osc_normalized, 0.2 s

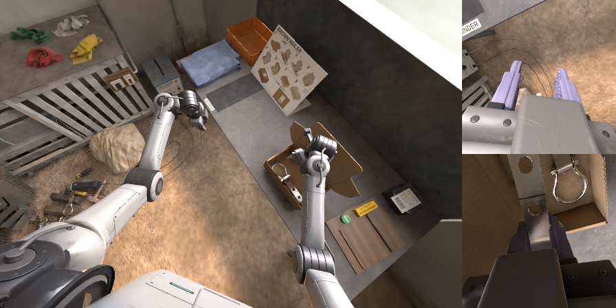R 571 -193 972, 14 0 -99, -62 78 -9, 29. L 590 300 987, 20 -4 -98, -93 -32 -18, 48. Base. Camera 213 19 1729, 34 12 -93, 34 -94 0

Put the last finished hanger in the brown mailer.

[0.028, 0.027, -0.170, -0.024, 0.016, -0.006, 0.58, 0.000, 0.000, 0.000, 0.000, 0.000, 0.000, -0.02, 0.000, 0.000, 0.000]
